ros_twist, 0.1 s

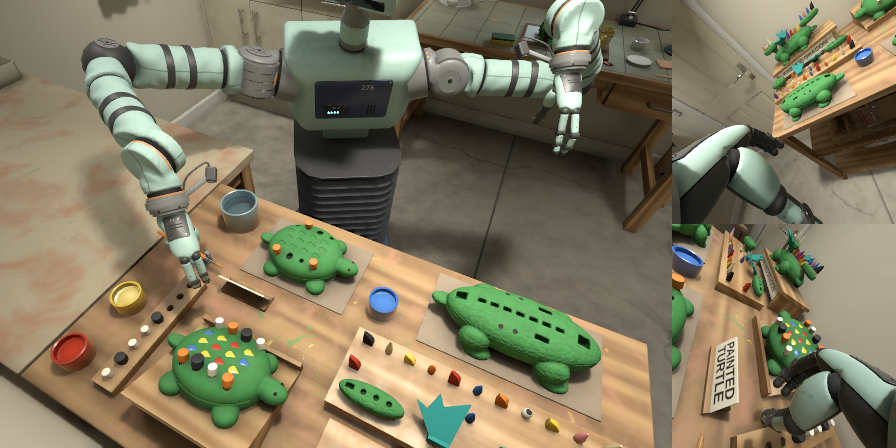R 613 -313 88, 5 2 -100, 96 28 5, 26, tips 13 20 105, 20 58 106, 5 58 105. L 411 358 207, 0 0 -100, -100 0 0, 81, tips 13 10 103, 18 -89 104, 3 -90 105. Base. Camera 1004 -112 632, -67 6 -74, 7 100 2

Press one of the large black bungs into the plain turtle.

right_twist: {linear: {x: 0.116, y: -0.190, z: -0.040}, angular: {x: 0.03, y: 0.01, z: 0.57}}
right_gripper: {position: 0.026}
right_thumb: {thumb_x: 0.000, thumb_y: 0.000, thumb_z: 0.000}
right_index: {index_x: 0.000, index_y: 0.000, index_z: 0.000}
right_middle: {middle_x: 0.000, middle_y: 0.000, middle_z: 0.000}
left_twist: {linear: {x: 0.000, y: 0.000, z: 0.000}, angular: {x: 0.00, y: 0.00, z: 0.00}}
left_gripper: {position: 0.081}
left_thumb: {thumb_x: 0.000, thumb_y: 0.000, thumb_z: 0.000}
left_index: {index_x: 0.000, index_y: 0.000, index_z: 0.000}
left_middle: {middle_x: 0.000, middle_y: 0.000, middle_z: 0.000}
cmd_vel: {linear: {x: 0.000, y: 0.000}, angular: {z: 0.00}}
